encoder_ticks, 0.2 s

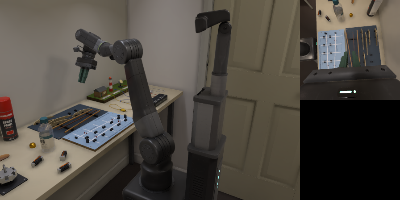R joints 17 32 45 29 108 82, 577 -111 241, 1 47 -88, 100 -3 0, 13. Torso joints 327. Base. Camera -333 798 617, 44 -82 -37, -88 -48 1
2240,2409,2565,2373,3280,2987,13,327,0,0,2048

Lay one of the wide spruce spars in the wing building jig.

2222,2418,2597,2374,3240,2985,13,327,0,0,2048
